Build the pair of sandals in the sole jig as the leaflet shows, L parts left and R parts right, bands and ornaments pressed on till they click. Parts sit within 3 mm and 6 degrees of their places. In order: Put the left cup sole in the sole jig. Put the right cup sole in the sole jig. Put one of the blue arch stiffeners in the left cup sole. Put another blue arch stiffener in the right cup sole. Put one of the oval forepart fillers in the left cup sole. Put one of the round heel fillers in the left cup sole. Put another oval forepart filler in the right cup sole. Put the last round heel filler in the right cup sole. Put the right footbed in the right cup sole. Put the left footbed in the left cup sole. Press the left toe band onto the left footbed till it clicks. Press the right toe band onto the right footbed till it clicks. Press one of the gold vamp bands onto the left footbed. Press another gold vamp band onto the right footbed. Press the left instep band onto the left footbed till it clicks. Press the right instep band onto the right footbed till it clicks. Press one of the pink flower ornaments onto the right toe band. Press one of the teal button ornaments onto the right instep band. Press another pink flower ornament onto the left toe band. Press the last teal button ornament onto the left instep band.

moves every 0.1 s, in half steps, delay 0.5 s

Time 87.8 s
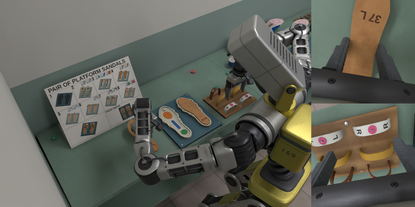C544 R590743508501600500417501444096e654674537 L486754455500600499421499438045e488704383

L534498521500502500500
L516500512
L505500503
hold
hold
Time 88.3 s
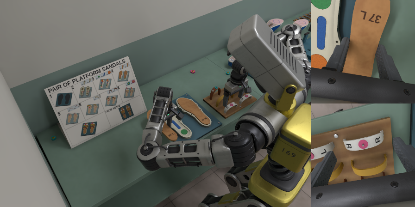C544 R589748505500600500417500444096e651675538 L506753467500600500419500441045e490706397

L515500511
L533502523
L549506532
L551508536502500501500
L538516526
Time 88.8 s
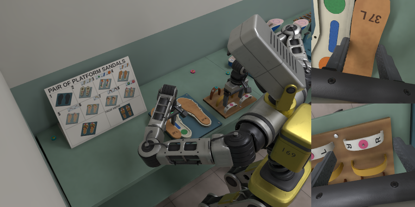C544 R589748505500600500417500444096e651676538 L508753469500600499419500441045e491706399

L518522513
L505522503
L500516500
L500510500
hold
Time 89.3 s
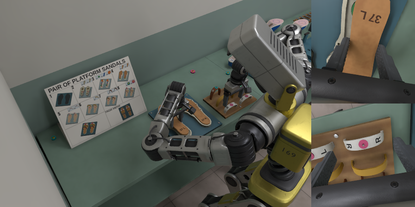C544 R589748505500600500417500444096e651676538 L519755476500600500419500441045e495709409

hold
L500500500500500500512
hold
hold
hold
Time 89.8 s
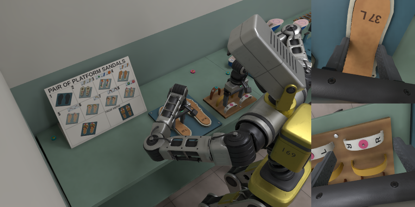C544 R589748505500600500417500444096e651676538 L519759476500600500419500441045e495711409

R502500501 L500496500
R513500510 L500482500
R529500521 L496468495
R551500536 L478466469
R567500544 L454470440
R572500547 L436474418e469474407
